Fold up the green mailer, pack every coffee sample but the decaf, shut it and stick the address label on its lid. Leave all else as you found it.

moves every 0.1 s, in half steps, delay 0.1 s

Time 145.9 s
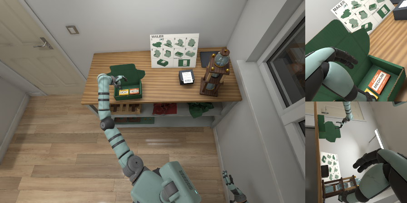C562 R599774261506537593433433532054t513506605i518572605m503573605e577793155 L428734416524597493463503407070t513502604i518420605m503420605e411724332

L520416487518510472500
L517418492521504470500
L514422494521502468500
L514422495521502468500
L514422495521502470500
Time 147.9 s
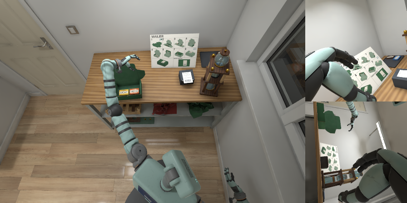C562 R603774265517537591437433539054t513506605i518572605m503573605e569793163 L460700435563578508454545423070t513502604i518420605m503420605e425720357

L500498500 B549534443
B552536439
B555538436
B557539434
B557539434
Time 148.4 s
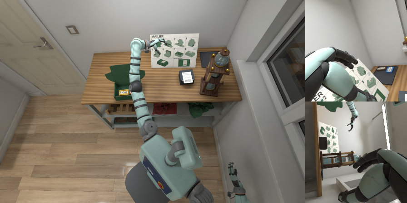C562 R611774272537537585447433552054t513506605i518572605m503573605e555793180 L510700470563578494438545435070t513502604i518420605m503420605e459719402

B557538434
B556537435
B554537437
B551535441
B548533445
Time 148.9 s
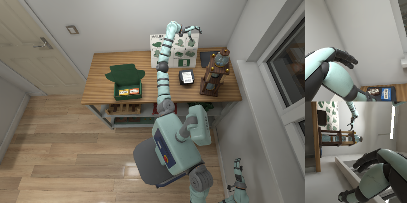C562 R623774278557537573462433564054t513506605i518572605m503573605e545793202 L574700494559578478424545453070t513502604i518420605m503420605e507719441

B543530450
B537527456
B532523462
B526519469
B519514477
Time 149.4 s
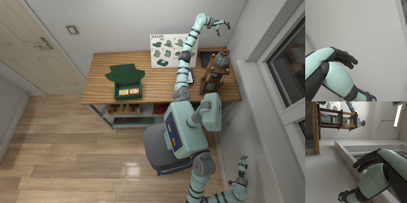C562 R632774280570537561475433570054t513506605i518572605m503573605e541793220 L624700502554578468417545468070t513502604i518420605m503420605e547719461

B513509485
B506504493
hold
hold
hold
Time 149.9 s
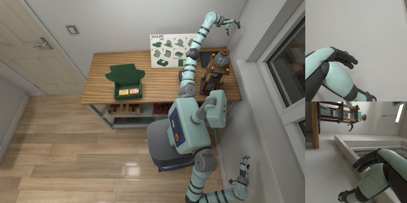C562 R634774280573537558478433571054t513506605i518572605m503573605e541793225 L638700502552578465415545472070t513502604i518420605m503420605e559719465

hold
hold
hold
hold
L497496497
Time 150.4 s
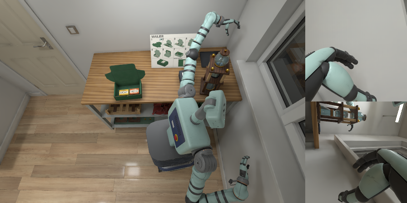C562 R634774280573537558478433571054t513506605i518572605m503573605e541793225 L637700502552578465415545472070t513502604i518420605m503420605e559719465

L503512503505498504500
L523566521520492518500
L541642548543484539500e505530504
L536708572564484555500e500538506
L509732579572494563500e494546507
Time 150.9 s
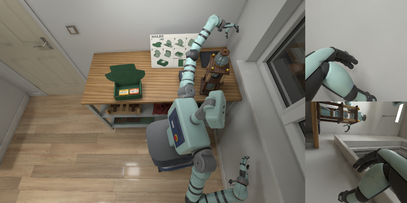C562 R634774280573537558478433571054t513506605i518572605m503573605e541793225 L642716508542589482411536473070t513502604i518420605m503420605e560723466

L484702568565504557500e494538507
L476634543543508541500e496526501
L483554516519506520500
hold
L497496495
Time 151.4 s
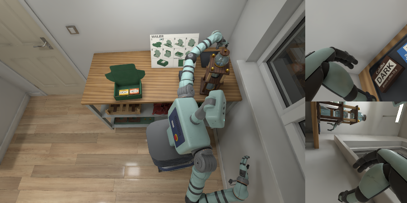C562 R634774280573537558478433571054t513506605i518572605m503573605e541793225 L640760525502596526401506485070t513502604i518420605m503420605e559731467

hold
L501500498
L508516500501496502500
L516536500503492505500
L521546498503492505500
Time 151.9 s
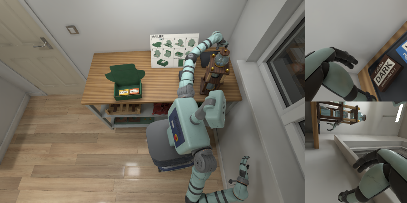C562 R634774280573537558478433571054t513506605i518572605m503573605e541793225 L640762524500596527401505484070t513502604i518420605m503420605e560732467

L521548498503492505500
L517548498503492505500
L513548499503494503500
L506550500
L501548498
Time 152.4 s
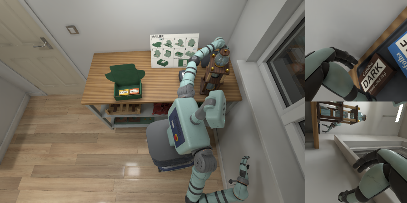C562 R634774280573537558478433571054t513506605i518572605m503573605e541793225 L646777525494595529403501477070t513502604i518420605m503420605e566738465

L499530498500500500500
L499508498
hold
Lt500497500i500503500m500502500
Lt500495500i500506500m500505500
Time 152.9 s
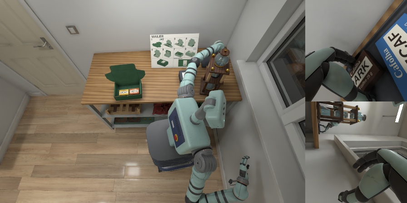C562 R634774280573537558478433571054t513506605i518572605m503573605e541793225 L646784525494595529403501476070t513502604i518420605m503420605e567742465

Lt500495500
Lt500495500i500506500m500505500
Lt500495500i500506500m500505500
Lt500495500i500506500m500505500
Lt500495500i500506500m500505500
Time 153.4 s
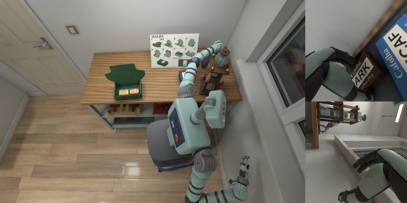C562 R634774280573537558478433571054t513506605i518572605m503573605e541793225 L646784525494595529403501477055t513495604i518428605m503427605e567742465

Lt499500500i499500500m500505500
Lt500497500i500502500m500501500
Lt500492500i500504500
Lt501487500i500507500m500501500
Li500507500m500503500
Lt501488499i500508499m500505499
Li500509499
Lt500489499
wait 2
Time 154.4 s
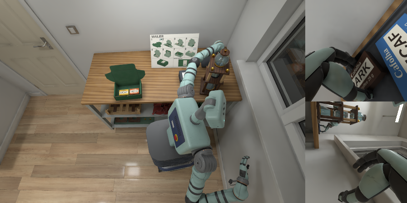C562 R634774280573537558478433571054t513506605i518572605m503573605e541793225 L646784525494595529403501477051t513494604i518430605m503429605e567742465

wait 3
L499494498
L499482498
L497466497
L497436489498502499500
L495408480497506497500
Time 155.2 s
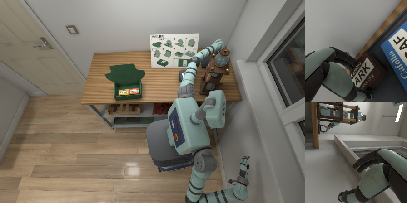C562 R634774280573537558478433571054t513506605i518572605m503573605e541793225 L646779524494595529403501477051t513494604i518430605m503429605e567740465

L489400472491514489500
L482406466486524484500
L480414468482528481500
L480422468481528480500
L480426468481528480500
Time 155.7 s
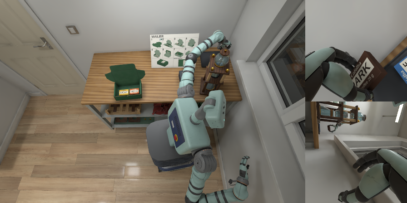C562 R634774280573537558478433571054t513506605i518572605m503573605e541793225 L643755516510598518401511494051t513494604i518430605m503429605e560732467

L480426468482528481500
L480426468482528481500
L480424468481528480500
L480422466482528481500
L483416464484528481500
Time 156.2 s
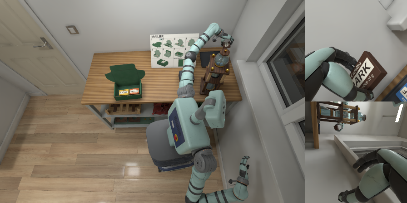C562 R634774280573537558478433571054t513506605i518572605m503573605e541793225 L639735507530595496406530517051t513494604i518430605m503429605e558727467

L485406463491522481500
L490400462497516481500
L492394462503510482500
L495394464509504484500
L497394464511502484500
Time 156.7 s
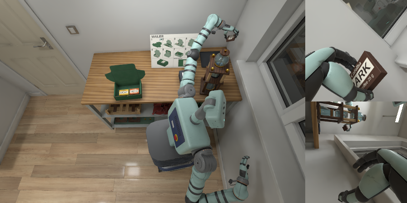C562 R634774280573537558478433571054t513506605i518572605m503573605e541793225 L637708497545589487417546530051t513494604i518430605m503429605e561720465

L499398466510502486500
L498432477506500491500
L499474489
L498494499501500498500
hold
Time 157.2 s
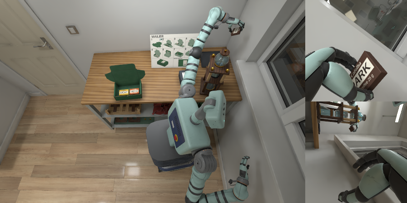C562 R634774280573537558478433571054t513506605i518572605m503573605e541793225 L638691492551585493421551534051t513494604i518430605m503429605e564712462

hold
B496497506
B489492518
B482486532
B475480544
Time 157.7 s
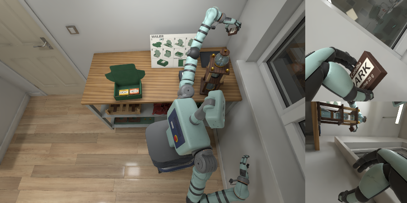C562 R634774282570537560476433570054t513506605i518572605m503573605e542793223 L630692494552585494420551531051t513494604i518430605m503429605e559712461

Lt502488500i499507500m500503500 B468474555
B464470564
B461468569
B459467572
B459466573
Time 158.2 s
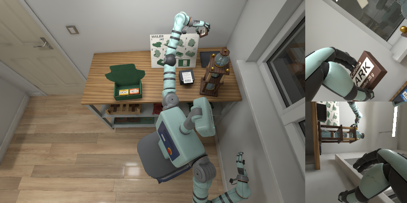C562 R627774287555537575460433562054t513506605i518572605m503573605e551793211 L573691493552585506415551511051t514493605i518430605m503429605e516712447

Lt500489499i500508499 B461467571
B464469565
B467473558
B473478548
B480484536
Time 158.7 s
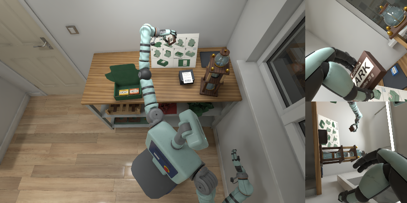C562 R619774292534537586446433550054t513506605i518572605m503573605e565793199 L517691478549585519415551490051t514493605i518430605m503429605e471712419

B487490522
Lt499488500 B494496510
B498501507
B498505513
B497509524
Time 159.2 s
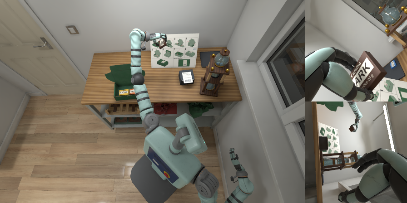C562 R617775295528537588443433547054t513506605i518572605m503573605e570793197 L502691474547585522415551484051t512493605i518430605m503429605e458712408

B495512535
B492515544
B490517553
L497498497 B489519560
B488521566
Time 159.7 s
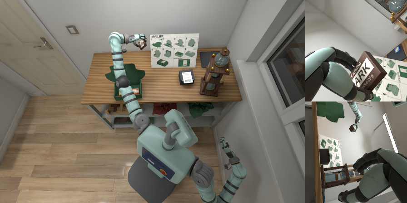C562 R604774316514537592436433537054t513506605i518572605m503573605e573793210 L461691474543585530419551470051t512493605i518430605m503429605e432712403

B488523571
B487525575
B486525578
B485525579
B486525578
